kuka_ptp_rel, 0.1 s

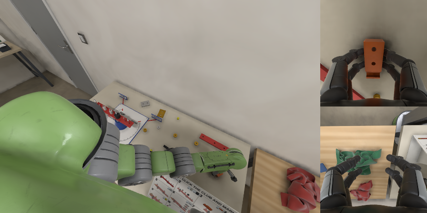R joints 85 -39 94 55 123 145 -52, 112 -550 242, 0 0 -100, 0 100 0, 60, tips 18 -38 146, 18 38 146, -18 38 146, -18 -38 146. L joints -51 23 30 22 26 -89 41, 402 -199 21, 0 0 -100, -81 59 0, 34, tips 19 25 146, 18 -25 146, -18 -25 146, -18 25 146. Torso joints 828. Base. Camera 97 35 867, 52 31 -79, 51 -86 0

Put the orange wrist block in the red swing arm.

R: GRIP(59.9)
L: PTP_REL {A1 -0.04, A2 -0.73, A3 1.19, A4 0.27, A5 0.37, A6 -0.94, A7 0.41}
L: GRIP(18.9)
